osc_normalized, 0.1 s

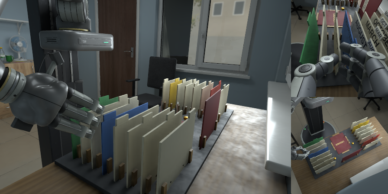R 476 -284 158, 12 81 -57, 99 -10 7, 1, tips 0 -13 177, 30 9 178, 0 12 179, -30 9 178. Base. Camera 827 -574 342, -52 81 -27, 84 55 4

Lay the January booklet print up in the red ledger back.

[-0.001, -0.012, 0.000, 0.000, 0.000, 0.000, 1.00, 0.000, 0.025, -0.011, 0.000, -0.015, -0.003, 0.000, -0.016, -0.004, 0.000, -0.015, -0.003, 0.000, 0.000, 0.000]
